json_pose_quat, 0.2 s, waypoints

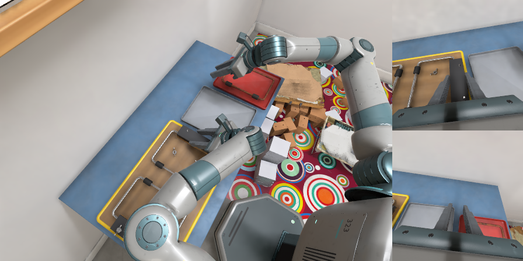R 668 -388 129, 67 3 -74, 4 -100 0, 34. L 587 -117 52, 67 3 -74, 4 -100 0, 47. Camera 442 141 735, 22 -38 -90, -84 -55 3
{"right": {"position": [0.668, -0.388, 0.129], "rotation": [0.007, -0.933, -0.018, -0.360], "gripper": 0.034}, "left": {"position": [0.587, -0.117, 0.052], "rotation": [0.007, -0.932, -0.016, -0.361], "gripper": 0.047}}

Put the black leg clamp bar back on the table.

{"right": {"position": [0.668, -0.389, 0.128], "gripper": 0.035}, "left": {"position": [0.587, -0.117, 0.045], "gripper": 0.036}}
